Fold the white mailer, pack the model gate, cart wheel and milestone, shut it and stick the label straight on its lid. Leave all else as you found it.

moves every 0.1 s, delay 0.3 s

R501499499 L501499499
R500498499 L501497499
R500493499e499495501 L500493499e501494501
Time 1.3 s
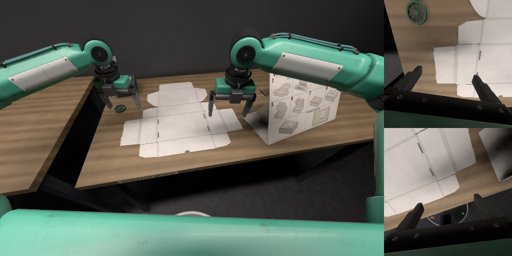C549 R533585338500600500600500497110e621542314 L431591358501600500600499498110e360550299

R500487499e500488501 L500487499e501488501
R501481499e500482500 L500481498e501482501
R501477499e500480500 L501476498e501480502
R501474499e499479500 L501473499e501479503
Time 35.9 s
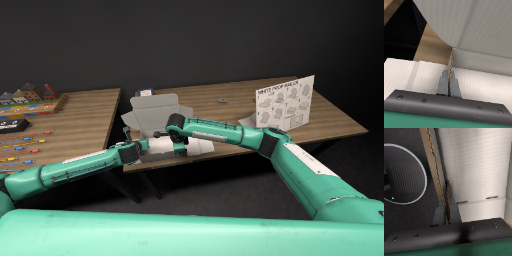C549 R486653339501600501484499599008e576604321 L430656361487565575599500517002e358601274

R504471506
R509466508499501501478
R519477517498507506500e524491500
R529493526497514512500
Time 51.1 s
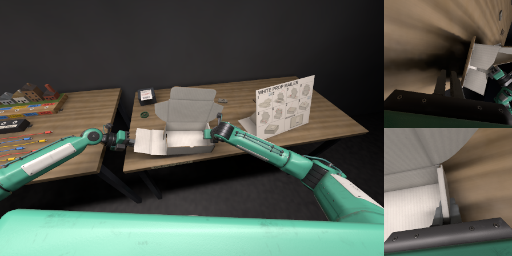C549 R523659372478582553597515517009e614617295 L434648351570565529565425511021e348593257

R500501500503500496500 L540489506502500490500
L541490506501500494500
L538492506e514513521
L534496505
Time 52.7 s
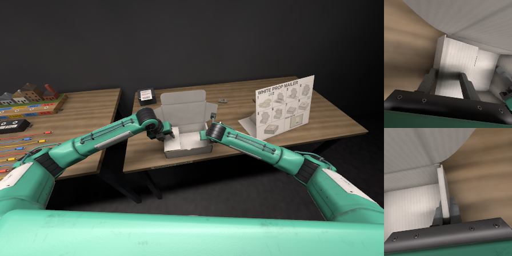C549 R523659372491583555599500516009e610616299 L469647359516595526596479517052e379605301

L492529500501500506497e503506498
L493517499500500502500
L496506499500500500490
L495501498
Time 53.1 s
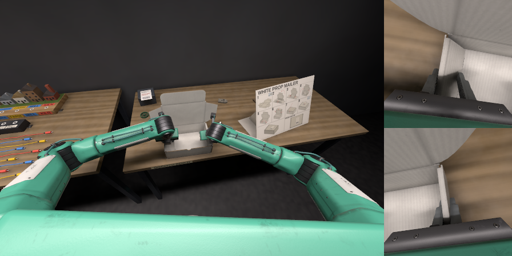C549 R523659372491583555599500517009e609616299 L467656360489594532598506517040e387607306

L494502498500500501490
L494502498500499500490
L495502498500499499490
L494502498500499497490
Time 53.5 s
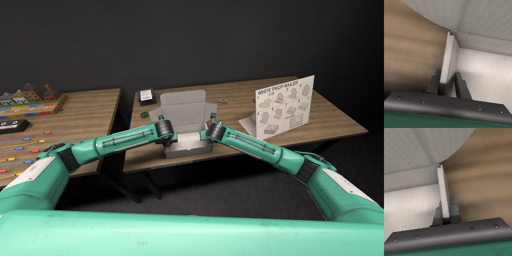C549 R523660372491583554599500517009e610616299 L465660360489594533598506517029e386607305

L495502498500500497493
L496501499500500499494
L498501499500500500495
hold
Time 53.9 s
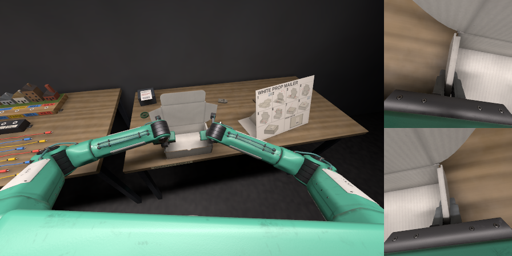C549 R523660372491584554599500517009e609616299 L464660360494594534598500517011e382607302

hold
L498501499500500499509
L498501500501500500500
L497501502507500506500
L496500504513500513500
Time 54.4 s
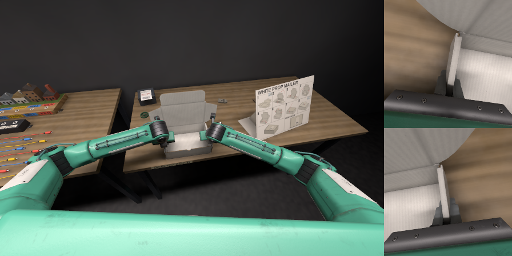C549 R522660372491583554599500517009e609616299 L463660360495594534598499517008e382607302

L495503504515501515509
L494506504515501515509
L495511502509500511509
L495516501505499507509
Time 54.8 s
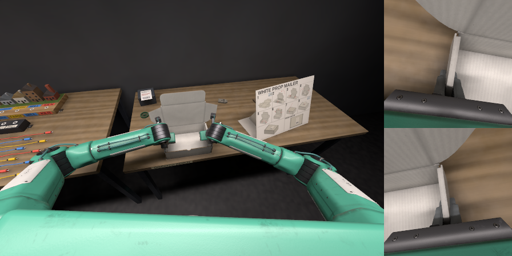C549 R523659372491583555599500517009e610616299 L463660361487588545598506517013e384608303

L496517500
L496515499504498505509
hold
hold
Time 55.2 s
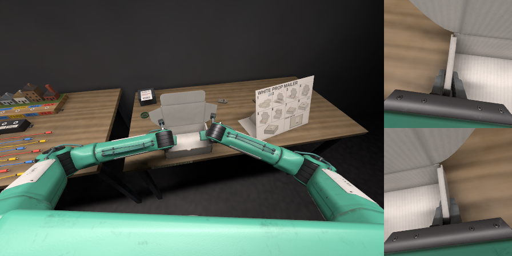C549 R522660372491584554599500517009e609617300 L462661363482584551598512515016e385609304

R501495498505499499527 L499501497506498498519e496501496
R502488495504499497500 L501486494507498492500
R502470490500500498500 L502465491504498493500
R501450486496500500500 L502448486498499495500e492483506
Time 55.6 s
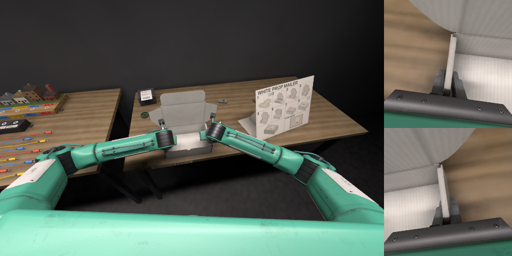C549 R522660372491584553599500517009e609616300 L462661363481584551598512515016e385609304

R505442483492500501500 L500443483494499497500e493478510
R511446483489500501500 L496446481491500497500e492478508
R523453483485500499500 L484452476486500497500e484477500
R532463483483500498500 L474463472483500497500e477478492
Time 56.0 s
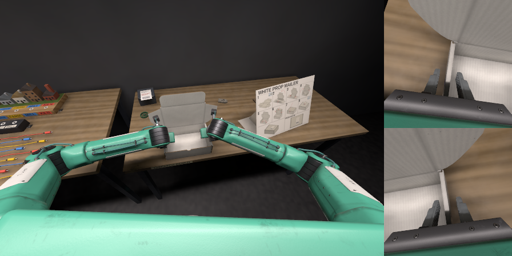C549 R523648368493585552598498517036e611613301 L463648358489585551598502517035e380604302

R524477488488500498500 L480478480488500498500
hold
hold
hold
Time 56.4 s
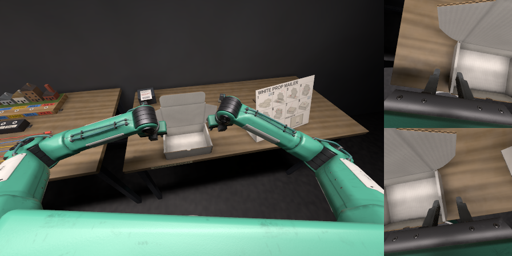C549 R532629361494594535598500517036e616603304 L457628349494594535598500518035e373595302

hold
hold
L499499498
L498500498
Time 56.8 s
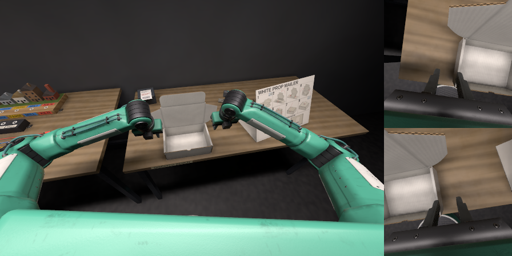C549 R535627360495595531598500517036e617601305 L455626347494595531598500517035e372594301

hold
hold
hold
R501497499 L500498499
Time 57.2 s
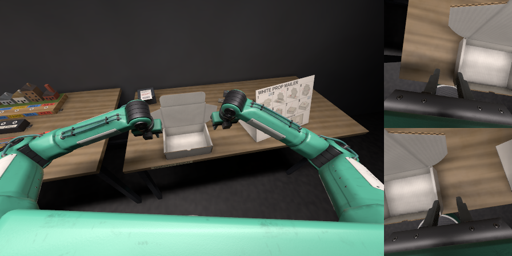C549 R535627360495595531598500517036e617601305 L455626347494595531598500517035e371593301

R500492499e500491501 L500492499e501493501
R500485499e500483501 L500485499e501485501
R500478499e500479501 L501478499e501480501
R501474498e499478502 L501474499e502479502
R500475499e499479501 L500475499e501479502
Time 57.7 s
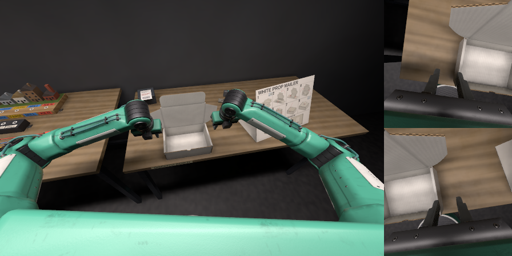C549 R535626360495595531598500517036e617601305 L455626347494595531598500517035e371593301

R500480499e499481501 L500479499e501481500
R500481499e499481500 L500480499e501481500
R501480499e499480500 L500480499e501480500
R501478499e499479500 L500479498e501479501
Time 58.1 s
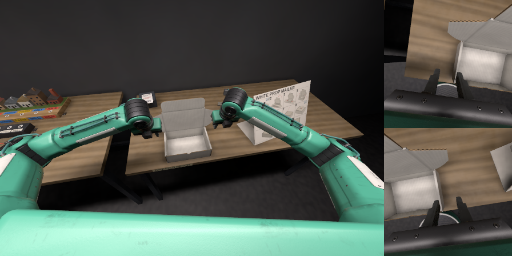C549 R535625360495595531598500517036e617600306 L455625347494595531598500517035e371593302

R500478499e499479501 L500478499e501479501
R500479499e499480501 L501479499e501480501
R500480499e499480500 L500480499e501481501
R500481499e499481500 L500481499e501481500
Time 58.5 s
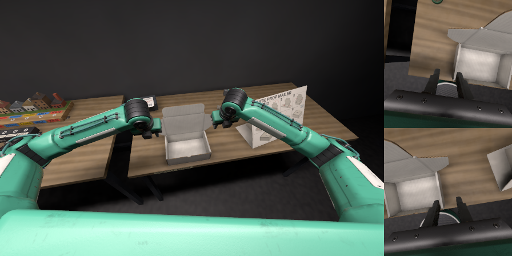C549 R535625360495595531598500517036e617600305 L455625347494595531598500517035e371593301

R500486498e500483498 L500486499e500483499
R501493498e500490498 Le501490499
R501498499
L501499499
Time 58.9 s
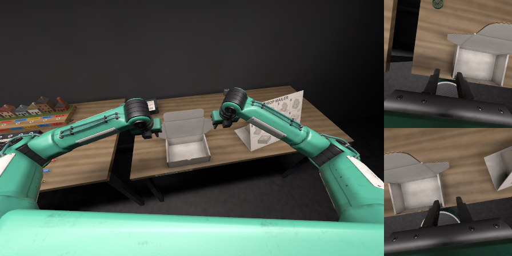C549 R535625360495595531598500517036e617600305 L455625347494595531598500517035e371593301

hold
hold
R522496490499496499540
R544494482497491498540
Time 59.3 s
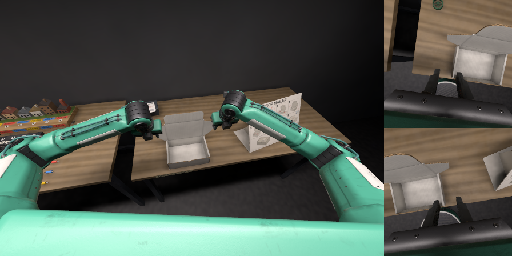C549 R535627360495595531598500517036e618601305 L455627347494595531598500517035e371594301

R555494478497489498540
R556494478497489498526
R554494479497490498500
R553494479497490498500
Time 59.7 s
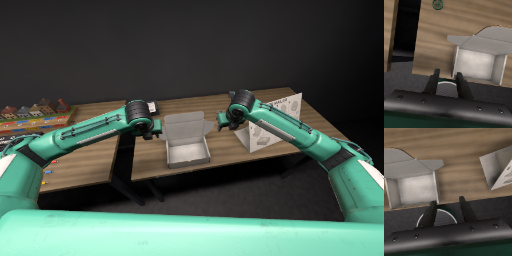C549 R547625355494596528597499526070e631597295 L455627346495595531598500517035e372594301

R551494479497490498500
R553493479497490498500
R553494479497489498500
R553494479497489497500
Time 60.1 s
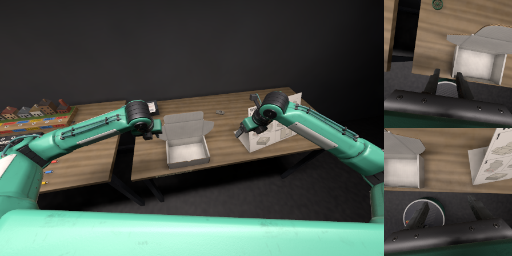C549 R566624348493597524592497539085e644591282 L455627347494595531598500517035e371594301

R553494479497490497500
R553494479497490498500
R552494479497490498500
R552493479497489497500
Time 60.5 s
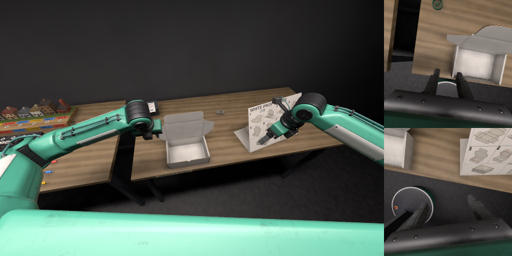C549 R589621339493598518584496553085e656579263 L455627347494595531598500517035e371594301

R552494479497489497500
R552494479497489497500
R552494478497490497500
R552493478497490498500
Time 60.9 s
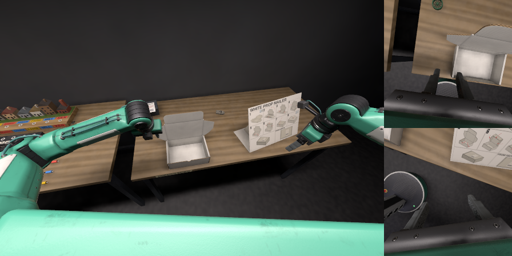C549 R612619331494599513575497566085e663564244 L455627347494595531598500517035e371594301

R552493478497489498500e498479476
R552494479497489497500
R552494479497489497500
R552494478497489497500
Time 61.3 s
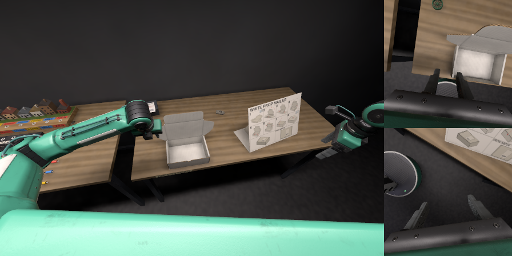C549 R635617322495600507564498577085e663550229 L455627347494595531598500517035e371594301

R551493479498490497500
R547493480498491497500
R530495486498494498500
R510498495499497499500
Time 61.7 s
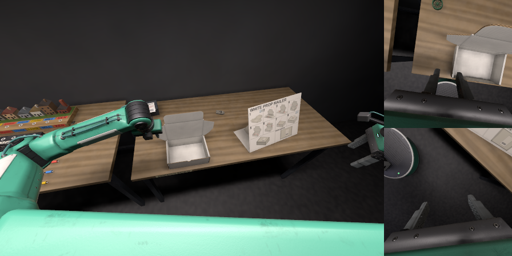C549 R660614312498600502548499587085e661541219 L455627347494595531598500517035e371594301

hold
hold
R498498499
hold
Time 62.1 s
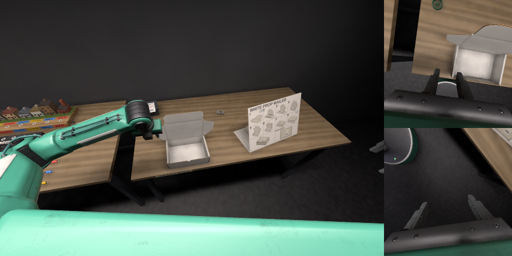C549 R671613308499600500542500591085e660539218 L455627347494595531598500517035e371594302

R498498498
hold
R498498499
hold
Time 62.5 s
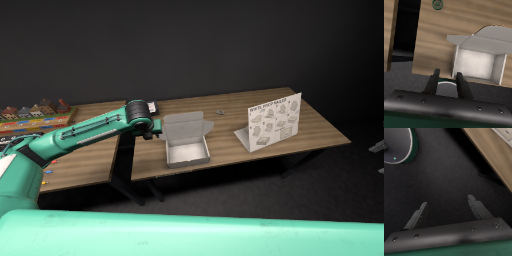C549 R671613308500600500542500591085e661539218 L455627347494595531598500517035e371594301

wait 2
B501498503
B503492510
B507483520
B512473530
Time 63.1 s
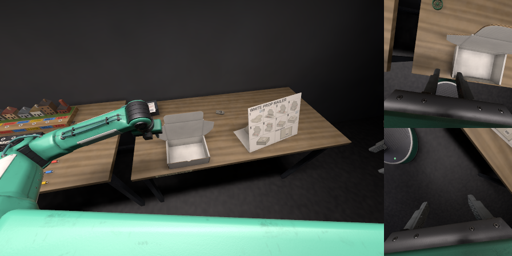C549 R670613308500600500542500591085e661539218 L455627347494595531598500517035e371594301

B516464540
B520457548
B523451557
B526447562
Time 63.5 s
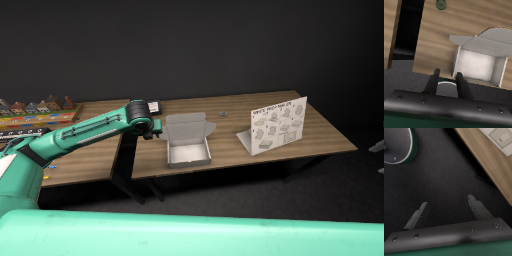C549 R671612309500600500542500591085e662540219 L455627348495595531598500517035e373594302

R498498499 B528442568
B530439571
B530439573
B531438574
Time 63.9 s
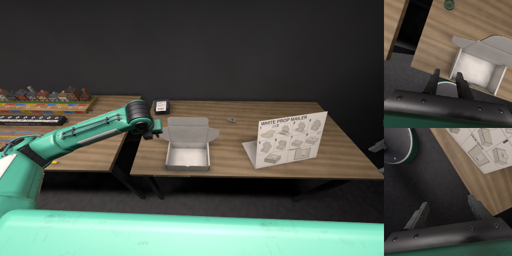C549 R670613309500600500542500591085e661540219 L455627347494595531598500517035e371594302

B529440571
B528442568
B526446564
B524451557
